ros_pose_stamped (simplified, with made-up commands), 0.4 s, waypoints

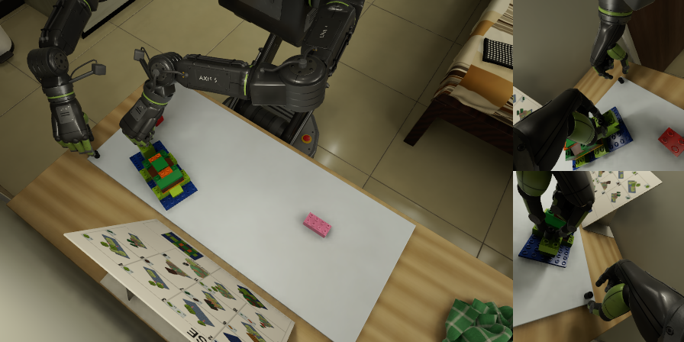R 643 -140 61, 1 0 -100, 62 78 0, 19, tips 15 23 124, 15 70 126, 6 44 74, -10 40 66, -22 39 60. L 557 -23 92, 0 1 -100, -96 27 0, 4, tips 15 -32 124, 16 -57 125, 7 -45 62, -10 -43 56, -22 -41 51. Base. Camera 808 480 877, -39 -25 -89, -58 81 3
right_pose: {position: {x: 0.6433, y: -0.1402, z: 0.0609}, orientation: {x: 0.330, y: 0.944, z: 0.001, w: 0.003}}
right_gripper: {position: 0.0186}
right_thumb: {thumb_x: 0.0153, thumb_y: 0.0233, thumb_z: 0.1244}
right_index: {index_x: 0.0154, index_y: 0.0701, index_z: 0.1258}
right_middle: {middle_x: 0.0064, middle_y: 0.0436, middle_z: 0.0745}
right_ring: {ring_x: -0.0099, ring_y: 0.0402, ring_z: 0.0658}
right_little: {little_x: -0.0217, little_y: 0.0387, little_z: 0.0595}
left_pose: {position: {x: 0.5568, y: -0.0229, z: 0.0917}, orientation: {x: -0.605, y: 0.796, z: 0.001, w: 0.004}}
left_gripper: {position: 0.0037}
left_thumb: {thumb_x: 0.0147, thumb_y: -0.0324, thumb_z: 0.1243}
left_index: {index_x: 0.0159, index_y: -0.0571, index_z: 0.1254}
left_middle: {middle_x: 0.0068, middle_y: -0.0450, middle_z: 0.0625}
left_ring: {ring_x: -0.0102, ring_y: -0.0430, ring_z: 0.0560}
left_little: {little_x: -0.0220, little_y: -0.0413, little_z: 0.0514}
base: {forward: 0.0000, left: 0.0000, turn_left: 0.000}

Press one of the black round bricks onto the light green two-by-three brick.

right_pose: {position: {x: 0.6435, y: -0.1405, z: 0.0613}, orientation: {x: 0.331, y: 0.944, z: 0.001, w: 0.003}}
right_gripper: {position: 0.0177}
right_thumb: {thumb_x: 0.0152, thumb_y: 0.0234, thumb_z: 0.1243}
right_index: {index_x: 0.0153, index_y: 0.0701, index_z: 0.1258}
right_middle: {middle_x: 0.0065, middle_y: 0.0437, middle_z: 0.0743}
right_ring: {ring_x: -0.0099, ring_y: 0.0402, ring_z: 0.0659}
right_little: {little_x: -0.0214, little_y: 0.0387, little_z: 0.0596}
left_pose: {position: {x: 0.5566, y: -0.0229, z: 0.0922}, orientation: {x: -0.602, y: 0.798, z: 0.003, w: 0.006}}
left_gripper: {position: 0.0164}
left_thumb: {thumb_x: 0.0145, thumb_y: -0.0238, thumb_z: 0.1244}
left_index: {index_x: 0.0147, index_y: -0.0675, index_z: 0.1249}
left_middle: {middle_x: 0.0068, middle_y: -0.0435, middle_z: 0.0655}
left_ring: {ring_x: -0.0102, ring_y: -0.0425, ring_z: 0.0590}
left_little: {little_x: -0.0220, little_y: -0.0408, little_z: 0.0543}
base: {forward: -0.0001, left: 0.0002, turn_left: 0.000}
